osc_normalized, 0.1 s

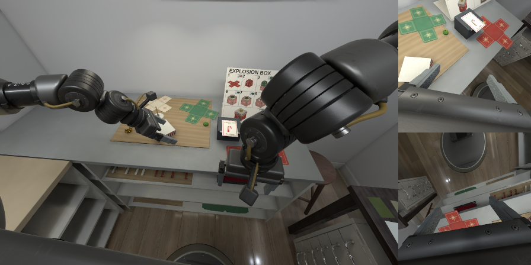R 317 -78 1033, 0 0 -100, 5 100 0, 110. L 513 192 999, 39 -51 -77, -80 -60 0, 110. Base. Camera 129 13 1419, 68 10 -73, 14 -99 0

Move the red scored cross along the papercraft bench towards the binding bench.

[0.107, -0.086, -0.062, -0.002, -0.001, -0.122, -1.00, 0.001, -0.003, -0.001, 0.000, 0.000, 0.000, -1.00, 0.000, 0.000, 0.000]
